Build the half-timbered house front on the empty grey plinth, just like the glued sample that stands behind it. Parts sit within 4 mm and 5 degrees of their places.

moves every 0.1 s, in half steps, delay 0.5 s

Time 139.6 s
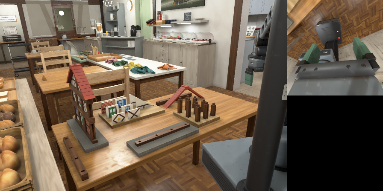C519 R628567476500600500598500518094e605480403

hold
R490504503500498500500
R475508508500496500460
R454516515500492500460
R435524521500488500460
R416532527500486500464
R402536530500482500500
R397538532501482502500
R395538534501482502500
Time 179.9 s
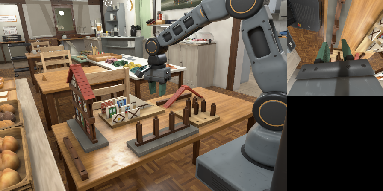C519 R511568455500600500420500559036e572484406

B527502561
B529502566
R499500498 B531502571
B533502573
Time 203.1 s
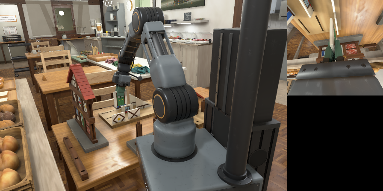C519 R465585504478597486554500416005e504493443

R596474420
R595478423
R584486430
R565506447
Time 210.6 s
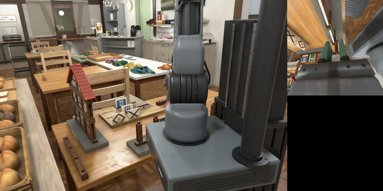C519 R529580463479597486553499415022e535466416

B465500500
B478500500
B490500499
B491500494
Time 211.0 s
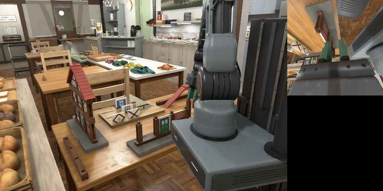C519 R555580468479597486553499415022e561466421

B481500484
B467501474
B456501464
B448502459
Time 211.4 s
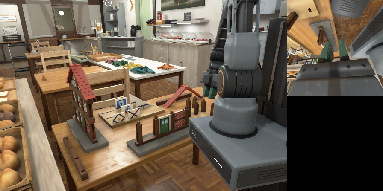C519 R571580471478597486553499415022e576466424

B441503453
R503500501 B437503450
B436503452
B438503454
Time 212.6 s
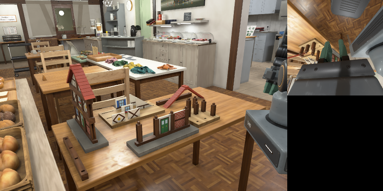C519 R646580476475597493525499403022e637466430

B536499459
B546498446
B555497437
R498500501 B561496432
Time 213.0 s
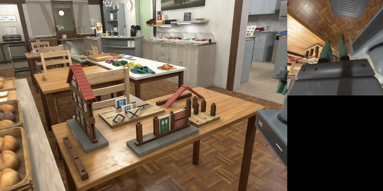C519 R657580475475597494520499402022e646466429

R500500500 B564496430
B564496431
B561496434
B556497439
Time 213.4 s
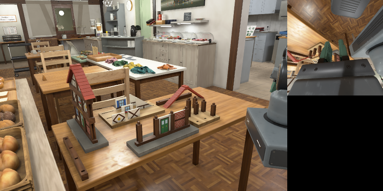C519 R649580478474597497510499401022e633466433

B547498451
B536499462
B523499475
B511500489
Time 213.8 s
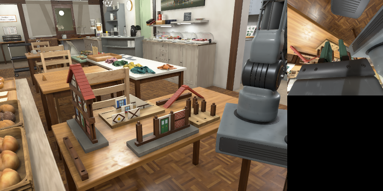C519 R636580484474597502490499401022e612466444

R500500500
hold
hold
hold
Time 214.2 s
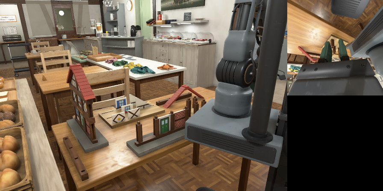C519 R627580492475597506474499403022e597466456

hold
hold
R485502511500488500500
R468502525499476498500
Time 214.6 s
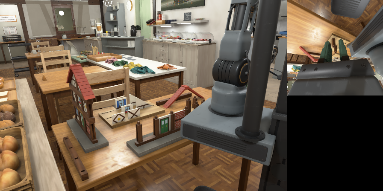C519 R626580493475597507472499404022e595466457

R450504540499462496500
R437506550501450496504
R426508556501442496500
R424506557501440496500
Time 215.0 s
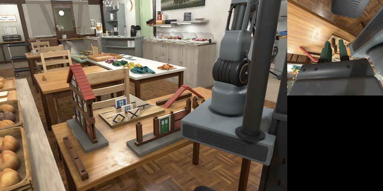C519 R626580493475597507472499404022e595466457

R425506554503442497500
R423506553503442497500
R420506551503440497500
R422506551503440497500
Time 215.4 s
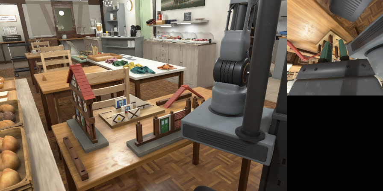C519 R616581500477597499499499400022e593466460

R421506549504440499500
R420506545506440498500
R418506544506440498500
R418506544506440498500
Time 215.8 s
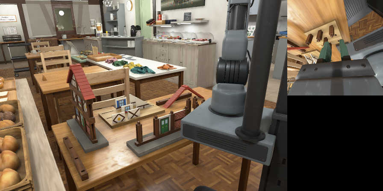C519 R600583512483598491541499409026e591467466

R419508541504442501500
R416508540504440501500
R416506538506440500500
R415506536506440500500
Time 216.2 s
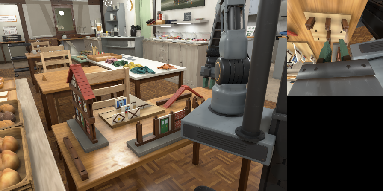C519 R583584522490599487577499436026e586469474

R414506532506440500500
R414506532505442503500
R413506529505442503500
R412506527505440503500
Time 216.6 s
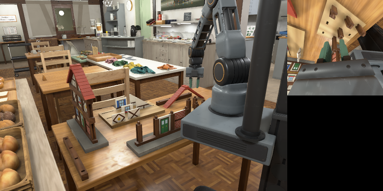C519 R565586531497599488597500475026e578472482

R409506525505440503500
R409506525506440504500
R408506522504440505500
R409506519504442505500
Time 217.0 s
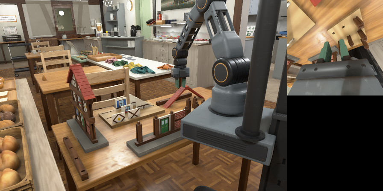C519 R546587538502600492598500519026e569477487

R406506516504442505500
R406506514504440505500
R405506512504440505500
R406506510502440506500
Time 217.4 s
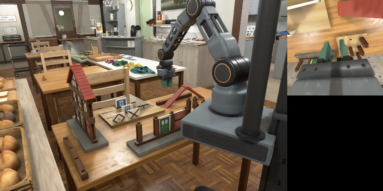C519 R527589543503600496580500560026e560482491

R406506508500442506500
R405506506500442506500
R403508505500440506500
R401508501500442506500
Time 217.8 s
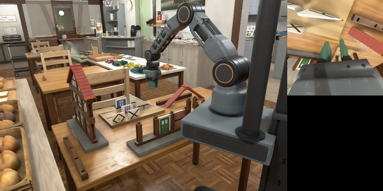C519 R507590547501600499547501588026e550489494

R403508498500442506500
R406512497500444506500
R423526496499454504500
R442538496499466504500
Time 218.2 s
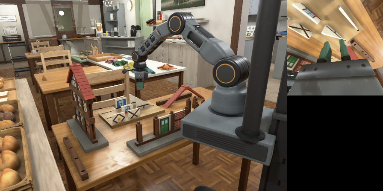C519 R487592548497600499504501600026e540499496

R470536499499482503500
R487526500
R496514501501498502500
R500506500
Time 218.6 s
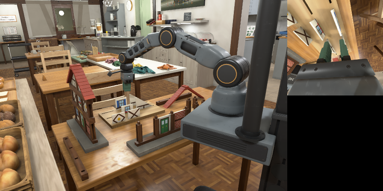C519 R466594548494600496462501592026e530515498

R503502501
R501500502
hold
hold
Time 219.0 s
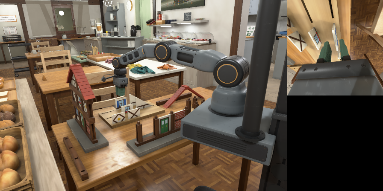C519 R458601547494600494447501585026e525529499

R500520500
R502538499
R502546499
R500538500500500500474
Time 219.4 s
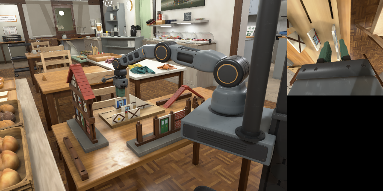C519 R458602548493600495446501584026e525529499

R500526500
R500514500
R500506500
hold
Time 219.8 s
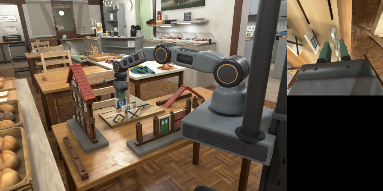C519 R458607547493600495446501584026e525531499

hold
hold
hold
R500482500
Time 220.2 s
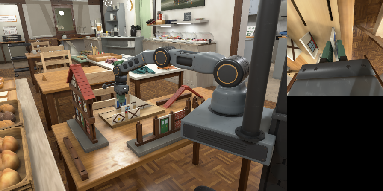C519 R458612547493600495446501584012e524535499

R502460499
R502434499
R503420497
R508418485
R515430468
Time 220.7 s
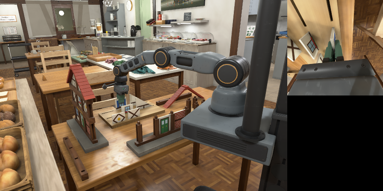C519 R458612547493600495446501584006e524535500

R522446444
R530462425
R538472405
R544478395
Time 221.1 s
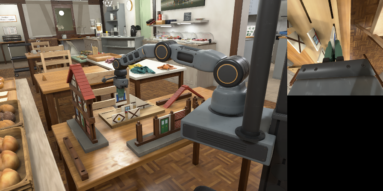C519 R458600547493600495446500584005e526526499

R546478390
R545478388
R545478386
R545480388
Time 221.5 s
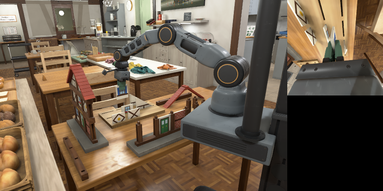C519 R463588536492600495446500584005e530506491

R545480388
R545480388
R545478388
R544478391
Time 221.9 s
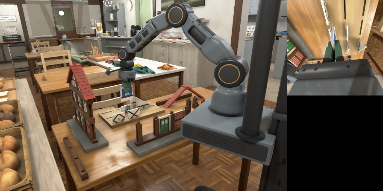C519 R472583513492600495446500584005e538487478

R544480391
R544480391
R540486396
R535494408
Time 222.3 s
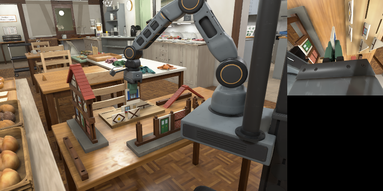C519 R482578489493600495446500584005e549476465

R526512432
R515528457
R506530479
R501522491
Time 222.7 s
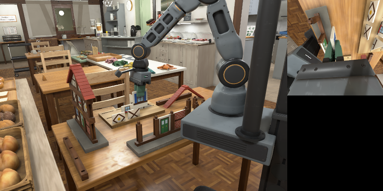C519 R492573466493600496446500584005e561469455

R499512498
R500506500
hold
hold
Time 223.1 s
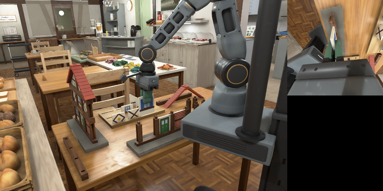C519 R499575451493600495446500584005e565468451

hold
R500502500
R500506500500502500500
R500510500
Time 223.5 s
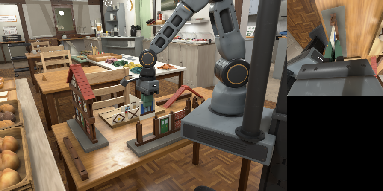C519 R499579450493600495446500584005e563469451

R500510500
R500508500
R500508500
R500510500
R500510500
R500510500
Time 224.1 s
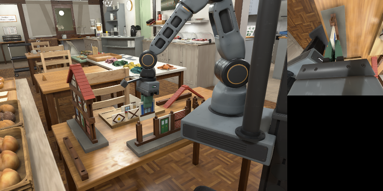C519 R499580450493600495447500585005e562469451

R500510500
R500508500
hold
hold
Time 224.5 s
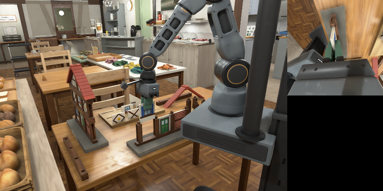C519 R499582450493600495447500585005e560469451

hold
R500518500
R500538500
R500550500
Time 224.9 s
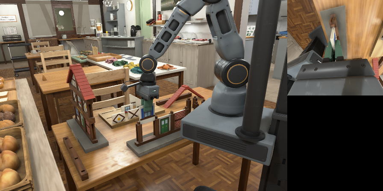C519 R499584449493600495447500585005e558470451

R502552499
R502552499
R500550500499500503500
R500538500
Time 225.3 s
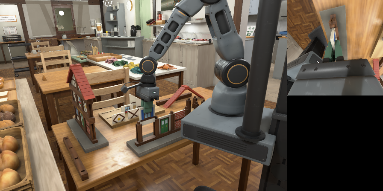C519 R499587449493600495447500585005e557470451

R501526502
R500516500
R500510500500500500517
hold
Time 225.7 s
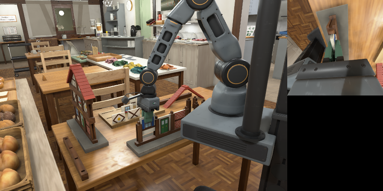C519 R499598449493600495447500585005e548475451

hold
hold
hold
hold
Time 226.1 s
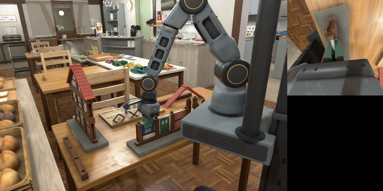C519 R499604449492600495447500585005e542478451

R500498500
hold
hold
hold
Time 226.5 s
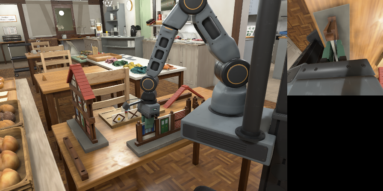C519 R499604449492600495447500585019e542478451

R500482500
R500460500
R495438497502494499500
R484428490501488497520
R466432480501476497500
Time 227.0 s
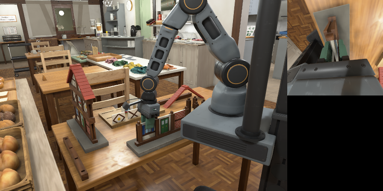C519 R499604449492600495447500585022e542478451

R448446469501464497500
R429462458501452497500
R419474453501444497500
R416478450502442499500
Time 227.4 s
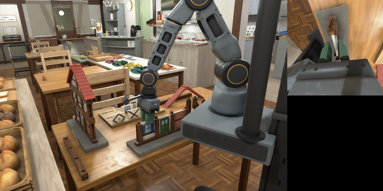C519 R499596449492600495446500584022e548474451

R416478450502440499500
R414478448504440499500
R414478450504442499500
R414478450503442501500
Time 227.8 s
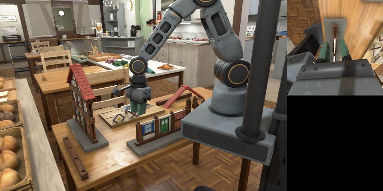C519 R488584443495600494426500567034e550473449

R417478452503442501500
R414478450503440501500
R414480448503440501500
R419488453503446501500
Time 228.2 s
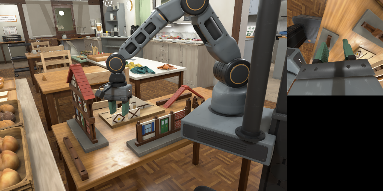C519 R470579432499600495404501529042e539480444

R427500459503452501500
R444526470501464504500
R462554481501476504500
R480584490501488502500
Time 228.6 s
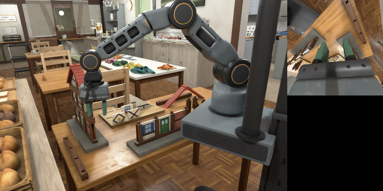C519 R451574421501600498401501485042e528492438

R492608496
R498622501
R498622501
R498608501
